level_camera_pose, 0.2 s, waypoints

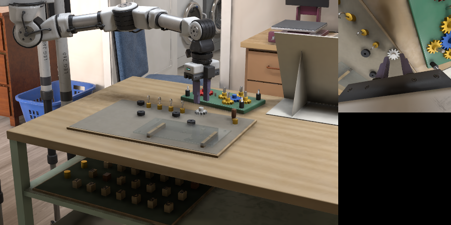R 101 545 1736, 0 100 0, 78 0 62, 30. Base. Camera 604, 0 32 95, 100 1 0
R525636684500600500578500562030 B500500500

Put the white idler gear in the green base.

hold
